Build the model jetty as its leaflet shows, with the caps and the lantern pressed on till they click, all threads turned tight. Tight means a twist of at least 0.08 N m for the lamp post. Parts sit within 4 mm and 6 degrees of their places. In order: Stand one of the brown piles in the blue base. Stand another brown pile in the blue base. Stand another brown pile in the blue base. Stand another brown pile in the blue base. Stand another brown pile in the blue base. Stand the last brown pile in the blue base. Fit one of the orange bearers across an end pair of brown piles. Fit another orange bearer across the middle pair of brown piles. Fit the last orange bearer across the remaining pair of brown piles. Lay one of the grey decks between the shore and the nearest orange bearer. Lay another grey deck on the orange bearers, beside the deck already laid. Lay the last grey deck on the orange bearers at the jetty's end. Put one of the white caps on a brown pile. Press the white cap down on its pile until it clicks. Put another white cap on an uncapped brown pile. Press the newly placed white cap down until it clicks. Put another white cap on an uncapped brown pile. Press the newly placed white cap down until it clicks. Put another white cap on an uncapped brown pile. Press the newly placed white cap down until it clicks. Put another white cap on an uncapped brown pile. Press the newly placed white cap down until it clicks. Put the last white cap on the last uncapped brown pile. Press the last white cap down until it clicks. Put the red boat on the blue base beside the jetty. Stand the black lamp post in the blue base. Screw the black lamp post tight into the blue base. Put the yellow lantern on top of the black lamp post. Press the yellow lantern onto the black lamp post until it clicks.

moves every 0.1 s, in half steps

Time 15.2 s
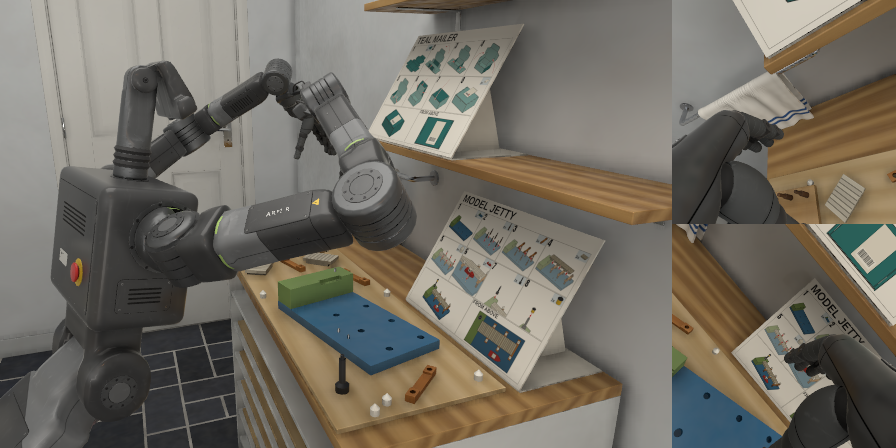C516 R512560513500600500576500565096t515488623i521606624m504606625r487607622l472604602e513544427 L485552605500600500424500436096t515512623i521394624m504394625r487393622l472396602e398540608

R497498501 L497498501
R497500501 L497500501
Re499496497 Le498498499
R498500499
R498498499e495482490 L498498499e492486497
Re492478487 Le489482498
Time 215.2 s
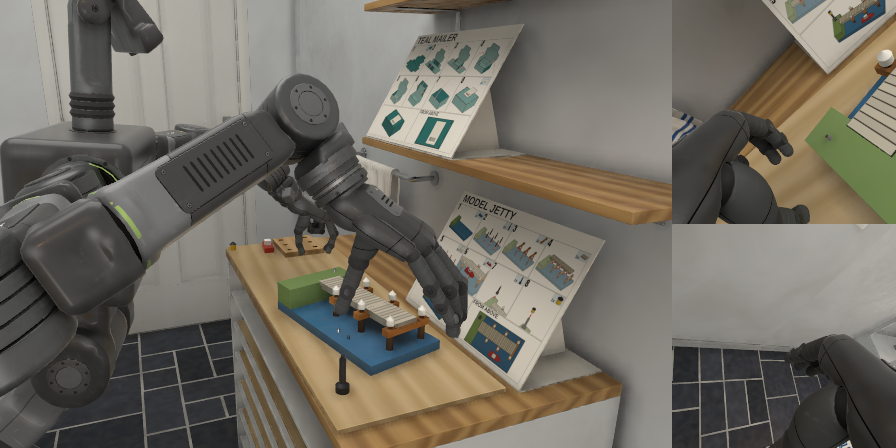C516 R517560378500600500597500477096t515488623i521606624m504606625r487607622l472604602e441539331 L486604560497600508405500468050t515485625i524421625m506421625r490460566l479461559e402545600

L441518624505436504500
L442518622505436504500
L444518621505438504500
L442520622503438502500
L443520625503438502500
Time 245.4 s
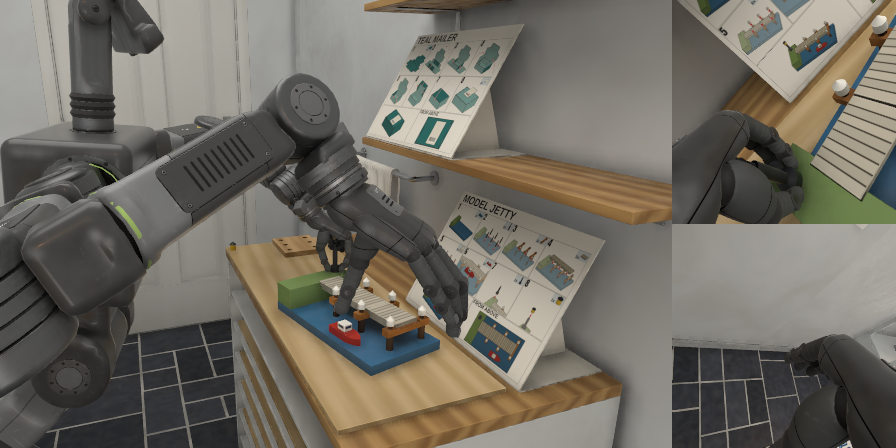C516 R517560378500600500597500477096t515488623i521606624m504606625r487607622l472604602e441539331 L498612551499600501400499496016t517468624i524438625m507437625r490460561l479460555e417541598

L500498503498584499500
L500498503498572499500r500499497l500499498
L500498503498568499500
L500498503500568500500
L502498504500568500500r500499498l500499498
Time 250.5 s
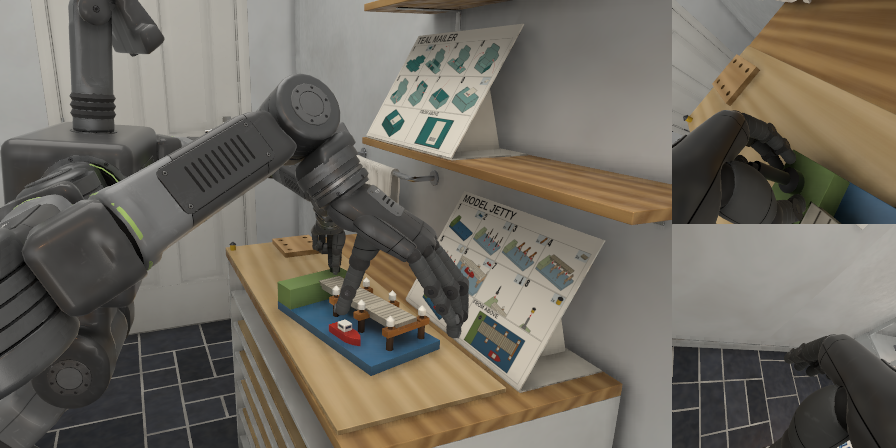C516 R517560378500600500597500477096t515488623i521606624m504606625r487607622l472604602e442539331 L498612552500600500506500400028t515475624i524431625m506432625r490459566l478461559e448549582

Lt500496500m500505500
L497498500t500496500i500505500m500504500
Li500505500m500504500
Lt500497500i500505500m500505500
Lt500499500i500501500m500501500
L499500502500508500500t500492498i499503499m500503499r500500499l501500499e499490502
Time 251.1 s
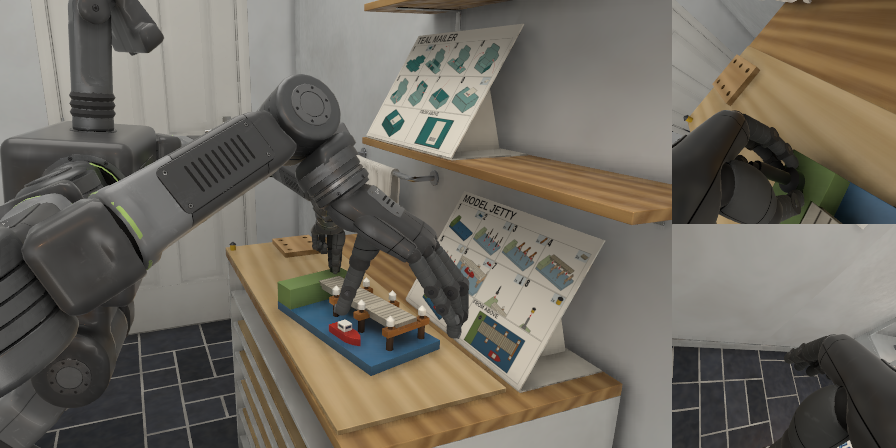C516 R517560378500600500597500477096t515488623i521606624m504606625r487607622l472604602e441539331 L498611552500600500506500400020t515472624i524437626m506437626r490459566l478461559e448548582

L499500502500548500500t501485496i498506498m499506497r500500497l501500497e479478517
L499500502500592500500t502480494i498509497m499509496
L499498502500618500500t502482494r500500497
L499498502500624500500t502481494i499511497m500509497r500500497l500500498
L499498502500624500500l500500498
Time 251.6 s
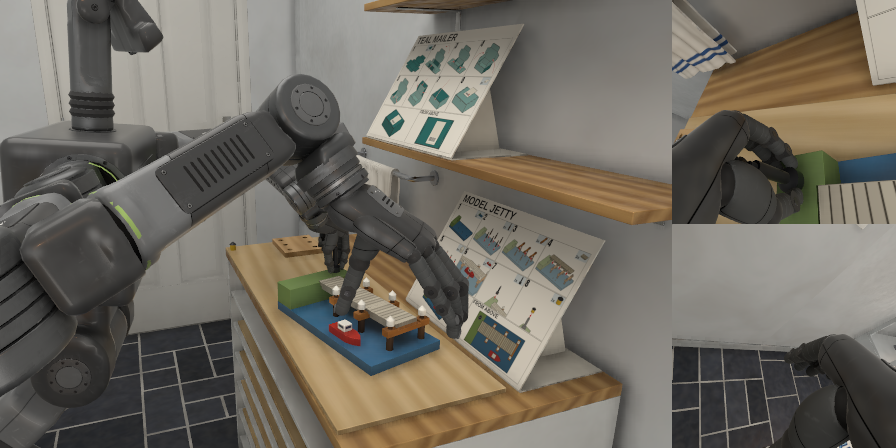C516 R517560378500600500597500477096t515488623i521606624m504606625r487607622l472604602e441539331 L498612551499600500439500421016t515469624i523437625m506439625r490459562l479460556e435544591

L499498502500624500500r500500497l500500498
L499498502498616499500r500500497l501499498e402490535
L497498500498608499500
L497498500498594499500r499499497l500499498
L500498500499582502500
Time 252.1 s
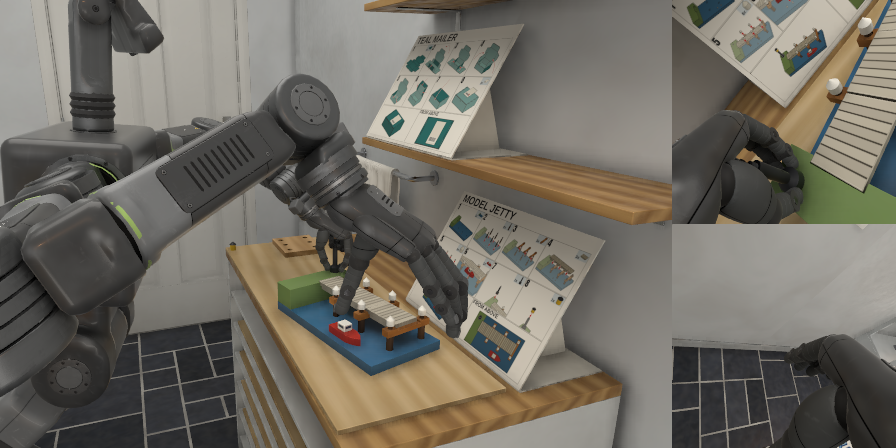C516 R517560378500600500597500476096t515488623i521606624m504606625r487607622l472604602e441539331 L498612552500600501400500504016t515469624i524437626m506438625r490459558l479459553e413542599

L500498500499572502500
L500498500499570502500i498511496r500499499l500499498e500488500
L499498502498570499500
L500498500500570500500
L500498500500570500500t501481494r500499499e518522496
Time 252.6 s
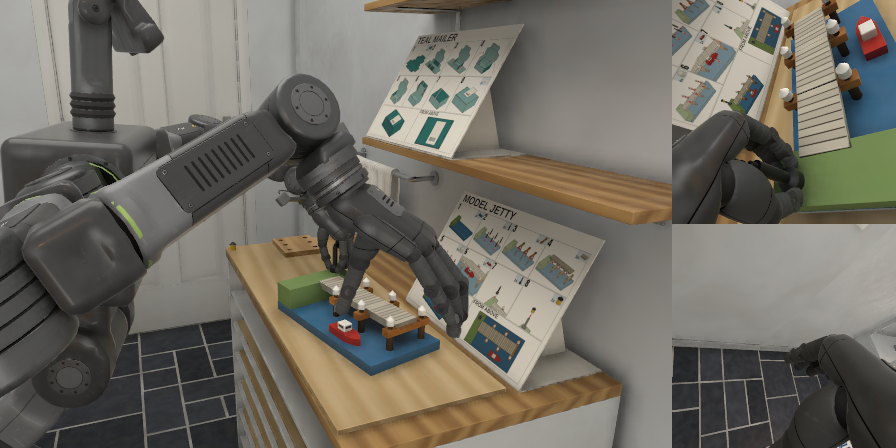C516 R517560378500600500597500477096t515488623i521606624m504606625r487607622l472604602e441539331 L498612552500600501420499559016t515469624i524438625m506439625r490458557l478458551e413540599

L498498499500576500500e525542494
L498498499498590499500e540550488
L498498499500606500500
L498498499500618500500
L498498499500624500500
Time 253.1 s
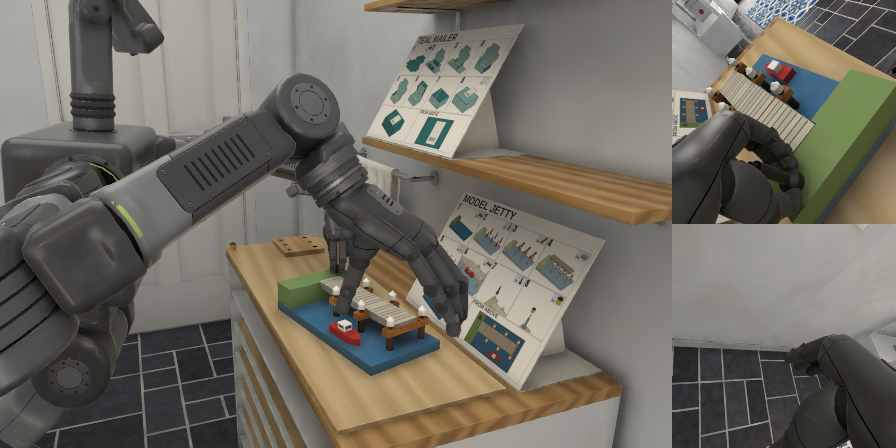C516 R517560379500600500597500477096t515488623i521606624m504606625r487607622l472604602e441539331 L498612552500600501476499597016t515469624i524438625m506439625r490457556l478458551e425549595

L498498499500626500500e605508447
L498498499500616500500
L497496500502576501500
hold
hold
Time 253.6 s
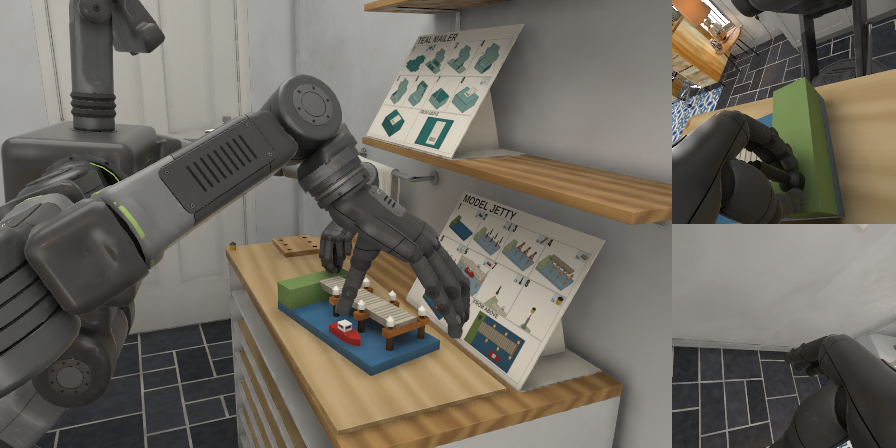C516 R518560378500600500597500477096t515488623i521606624m504606625r487607622l472604602e441539331 L498612552500600499557501582016t515470624i524438625m506439625r490457556l478458551e443551585

Lt501481494i498509497m500507497
Lt500491498i499504499m500503499
Lt501500500i501500500m500501500
L497496500t500501500i500499500m500499500
L497496500500492500500t500501500i500498500m500498500
L499498502500454500500t500501500i500498500m500498500
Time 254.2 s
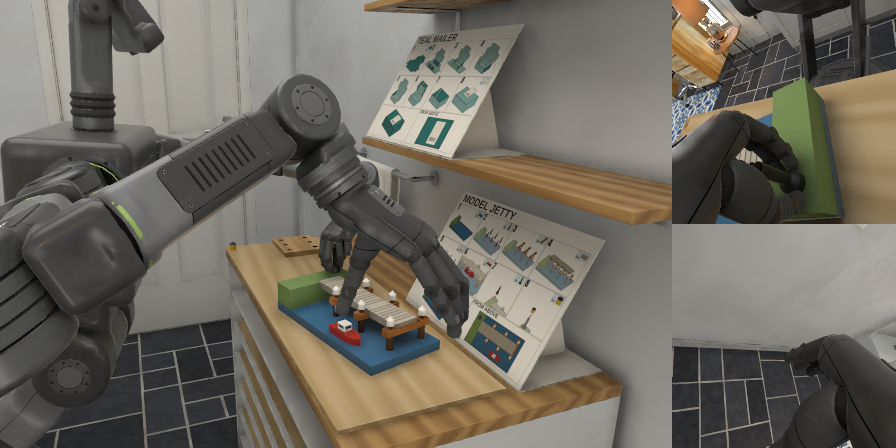C516 R517560378500600500597500476096t515488623i521606624m504606625r487607622l472604602e441539331 L498611551500600500556500583020t515472625i524437625m506438626r490457556l478458551e442551585

L499500502501410498500t500502500i500496500m500497500e427496545
L498498503501382498500t500506500i500494500m500493500r500502503l500501501
L497498500498374499500t500505500r500502506l500502505e398488550
L497496500497382498500t500502500r500501505l500502504
L497498500498390499500r500501503l501501506
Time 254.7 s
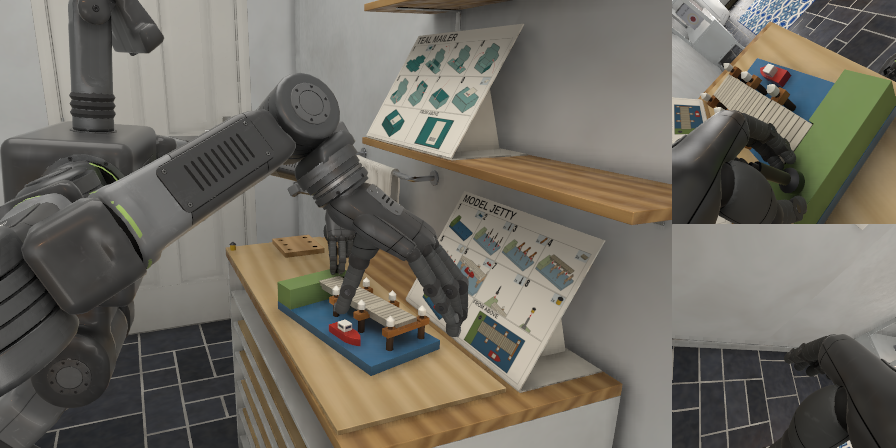C516 R517559378500600500597500477096t515488623i521606624m504606625r487607622l472604602e441539331 L498612552500600501472499596032t515478625i524430625m506430626r490459561l478460554e422549596

L500498500498400499500r500500502
L501498498500414497500r500500502l501500504e455480513
L500498500500424497500r500500502l500500502
L498498499500426500500r500500502
L498498499499426502500r500500502l500500501
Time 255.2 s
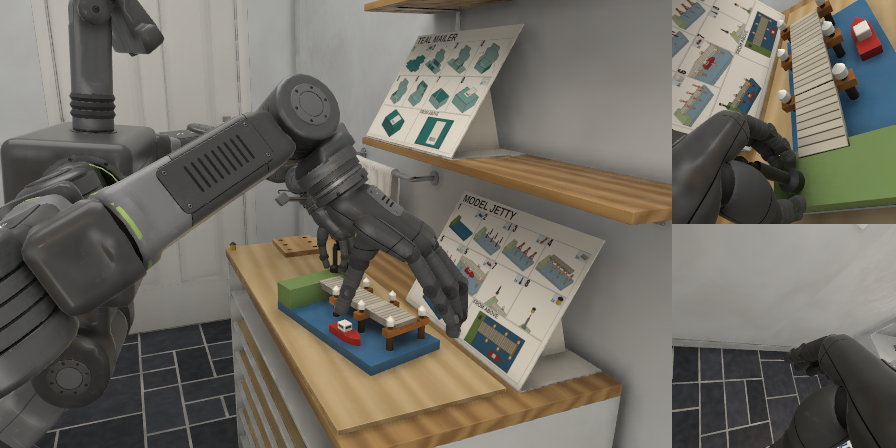C516 R517560378500600500597500477096t515488623i521606624m504606625r487607622l472604602e442539331 L498612552500600501415499552032t515477625i524430625m506430626r490460564l479461559e411545599

L500498500500424500500r500500502
L502500501500422500500
L502498501500414500500
L502498501501408498500
L502498501501398498500
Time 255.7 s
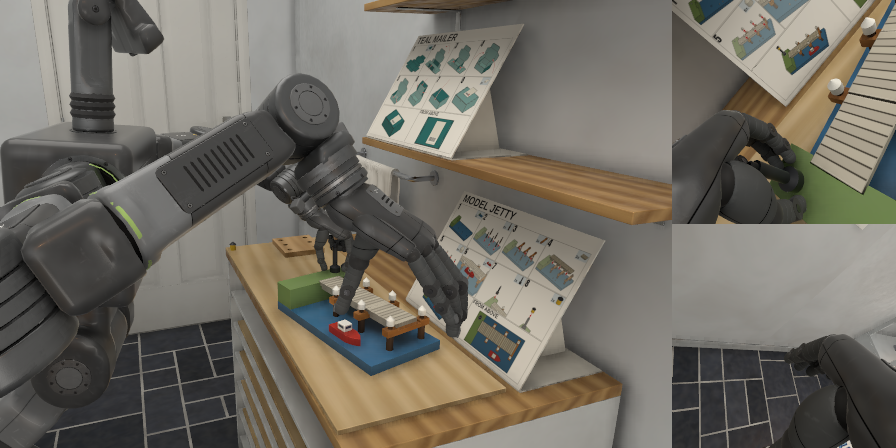C516 R517560378500600500597500477096t515488623i521606624m504606625r487607622l472604602e442539331 L498612551499600500401499486032t515477625i524430625m506430626r490460566l479461560e415548598

L502498501501386498500
L500498500500376500500
L500500500500374500500e609524448
L500500500502374501500
L500500500500374503500e602492438
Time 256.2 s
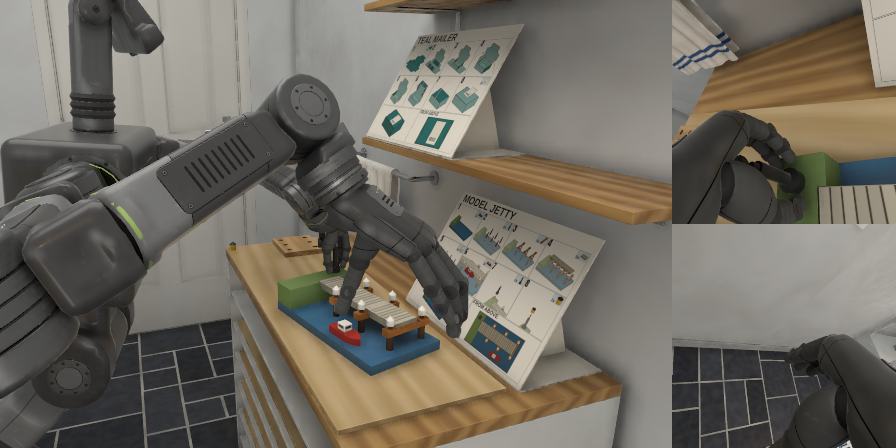C516 R517560378500600500597500477096t515488623i521606624m504606625r487607622l472604602e442539331 L499611552501600500459500409032t515477625i524430625m506430626r490460566l479461560e437554588

L498500499500396503500e578472449
L499496502502440501500
hold
hold
hold
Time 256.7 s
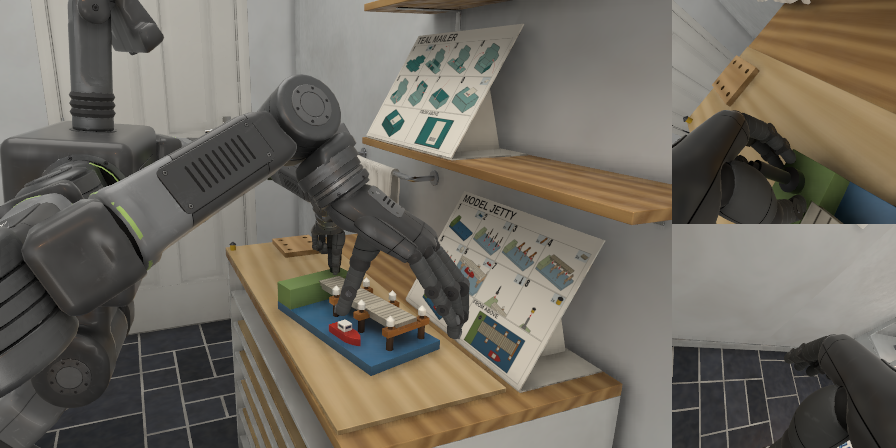C516 R517560378500600500597500477096t515488623i521606624m504606625r487607622l472604602e441539331 L498612551500600500505500400032t515477625i524430625m506430626r490460566l479461560e447550582

L499500502500498500500t500496500i500503500m500503500e504490498
Lt500494500i500505500m500506500e503488500
Lt500494500i500505500
Lt500494500i500505500m500506500
Lt500495500i500505500m500506500
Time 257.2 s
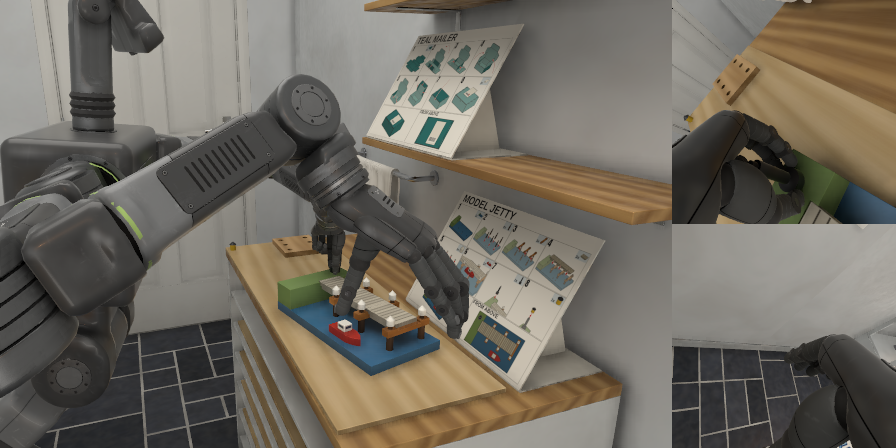C516 R517560378500600500597500477096t515488623i521606624m504606625r487607622l472604602e441539331 L498612551500600500506500400020t515471625i524435626m506436626r490460566l479461560e448549582

Lt500499500i500506500m500506500
Lt500494498i499503499m500503498
L500500500500508500500t501486496i499505498m500505497r500500498l500500498e498492503
L500500500500546500500t502478492i498508496m500508495r500500497e480476520
L499498502498590499500t502478493i498509497m500509496l501500497
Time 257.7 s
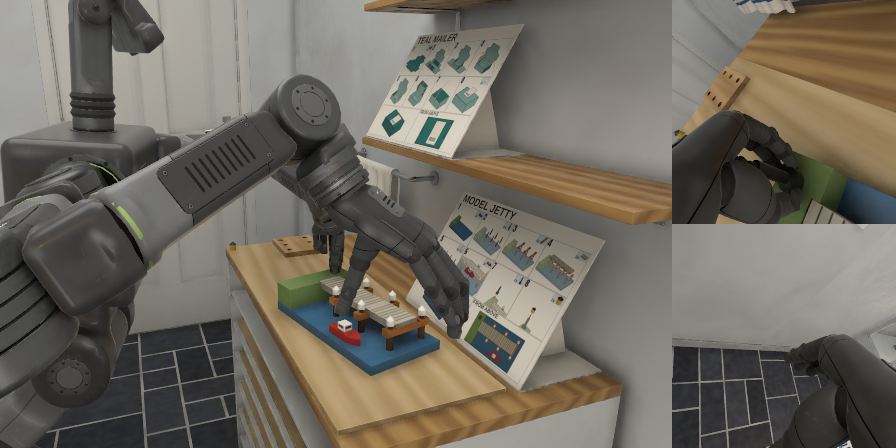C516 R517560378500600500597500477096t515488623i521606624m504606625r487607622l472604602e441539331 L498612551499600500488500401016t515469624i524437625m506438625r490460563l478460558e447547583

L499498502498618499500t502479493i498510497m500510496r500500497
L499498502500624500500r500500497l501499498
L499498502500624500500l501500498
L499498502500622500500r500500497l500500498
L500498500500616500500e404486535
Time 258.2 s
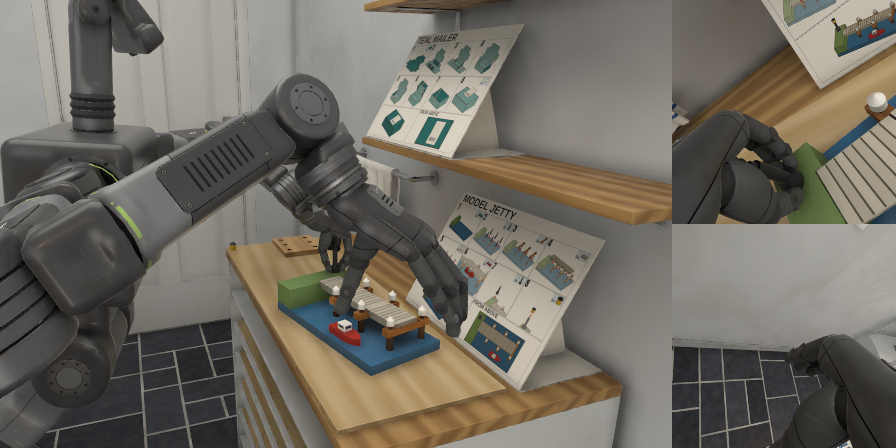C516 R517560378500600500597500477096t515488623i521606624m504606625r487607622l472604602e441539331 L498612552499600500413499452016t516469625i524437625m506438625r490460560l479460555e424544596

L500498500500608500500r500499497l500500498
L500498500497596500500
L500498500497582500500l500499498
L500498500498574499500r499499498l500499498
L498498499500570500500
